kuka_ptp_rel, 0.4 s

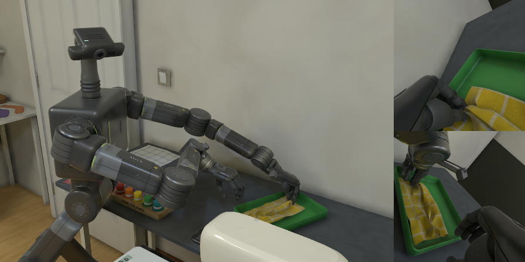R joints 71 7 -92 99 19 -99 98, 482 51 117, 25 -5 -97, 96 -15 25, 37, tips 15 21 124, 21 72 125, 4 72 125, -13 73 121, -28 75 110. L joints 74 16 -94 41 49 -41 57, 712 199 24, 9 2 -100, -98 -18 -9, 0, tips 15 -44 125, 24 -55 127, 8 -51 127, -12 -47 122, -27 -49 109. Torso joints 326. Base. Camera 512 -1208 831, -12 93 -35, 99 13 0

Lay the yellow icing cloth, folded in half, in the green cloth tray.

R: GRIP(36.4)
L: PTP_REL {A1 0.10, A2 2.51, A3 -0.27, A4 3.25, A5 -0.86, A6 2.96, A7 -2.42}
L: GRIP(0.1)
